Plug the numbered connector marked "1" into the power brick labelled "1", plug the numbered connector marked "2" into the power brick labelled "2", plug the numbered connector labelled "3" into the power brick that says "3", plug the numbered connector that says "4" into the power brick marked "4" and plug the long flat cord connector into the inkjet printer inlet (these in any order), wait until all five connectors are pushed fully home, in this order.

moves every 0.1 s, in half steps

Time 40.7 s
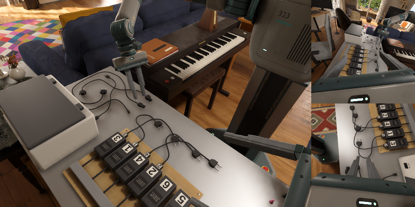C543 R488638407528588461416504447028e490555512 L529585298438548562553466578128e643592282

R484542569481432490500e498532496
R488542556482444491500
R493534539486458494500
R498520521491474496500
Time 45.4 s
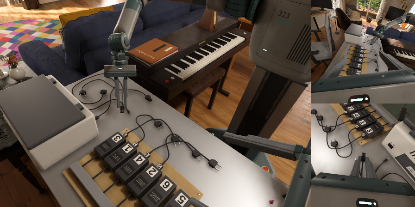C543 R468649400503581442400500495018e491560514 L529585298438548562553466578128e643591282

R467494470498550501500
R465494471498550501500
R466494473500550500500
R464492474500550500500
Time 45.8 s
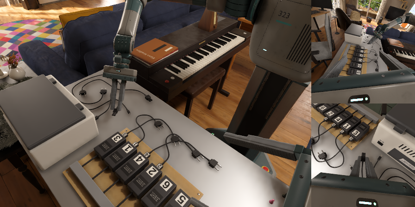C543 R463649396489581442402500519018e490560511 L529585298438548562553466578128e643591282

R466492473500550500500
R466494473500550500500
R465494475499550503500
R465494475499550503500e479512446
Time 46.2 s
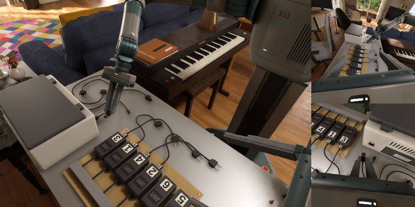C543 R456649392471581449413500549018e487562505 L529585298438548562553466578128e643591282

R465494475498550501500e478506444
R467496476500546500500e478506439
R472496476500534500500
R476496476
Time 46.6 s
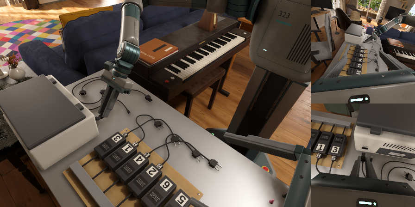C543 R450648387460581457427500568018e484563497 L529585298438548562553466578128e643591282

R485498483
hold
hold
hold
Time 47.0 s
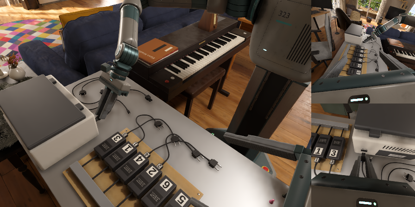C543 R449648386459581458428500569018e483563494 L529585298438547562553466578128e643591282

R503496501
hold
R502496499
R498496496502502499500
R496496493
R495496491
